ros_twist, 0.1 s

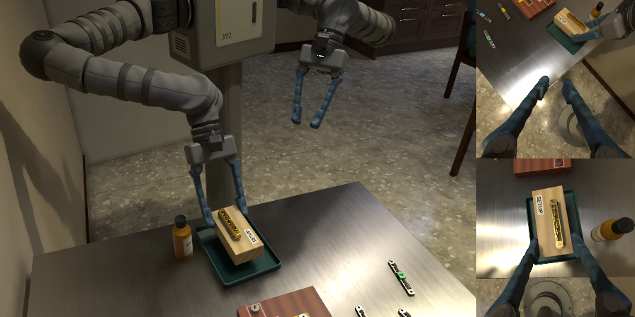R 557 -395 60, 49 -11 -86, -22 -97 0, 59. L 540 -154 198, 22 -50 -84, -92 -39 -1, 26. Camera 1074 -766 623, -66 51 -55, 62 79 0

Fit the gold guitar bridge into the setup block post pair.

right_twist: {linear: {x: -0.001, y: 0.001, z: -0.055}, angular: {x: 0.00, y: 0.00, z: 0.00}}
right_gripper: {position: 0.049}
left_twist: {linear: {x: 0.000, y: 0.000, z: 0.000}, angular: {x: 0.00, y: 0.00, z: 0.00}}
left_gripper: {position: 0.026}
